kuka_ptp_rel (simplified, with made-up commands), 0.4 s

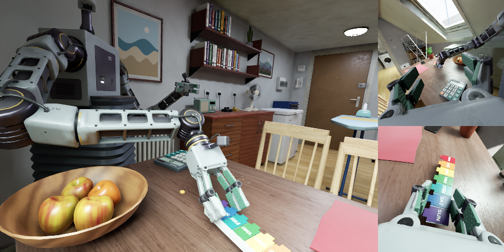R joints 19 54 -29 97 7 -83 85, 613 -551 54, 39 -65 -65, -86 -51 -1, 52. L joints 16 19 -3 115 -79 80 -46, 504 74 323, 5 -100 -6, -100 -5 7, 94. Torso joints 303. Camera 524 -910 291, 0 99 -17, 100 1 4

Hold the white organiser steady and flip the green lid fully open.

R: PTP_REL {A1 -1.25, A2 2.28, A3 -2.21, A4 9.13, A5 1.23, A6 2.34, A7 -3.65}
R: GRIP(42.0)
L: PTP_REL {A1 8.21, A2 -2.27, A3 -4.42, A4 -11.10, A5 4.62, A6 2.81, A7 9.14}
L: GRIP(57.2)
